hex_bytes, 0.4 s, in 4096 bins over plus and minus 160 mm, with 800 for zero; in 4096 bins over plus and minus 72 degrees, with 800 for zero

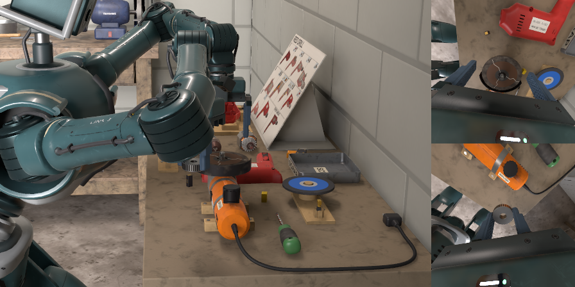R -37 399 1261, 1 100 0, 83 -1 -56, 40. L 11 420 1542, 0 100 0, 100 0 7, 110. Base. Camera 1367, 0 28 96, 100 -1 0

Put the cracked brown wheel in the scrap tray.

800800800800800800FF67E283F936800800800000800800800
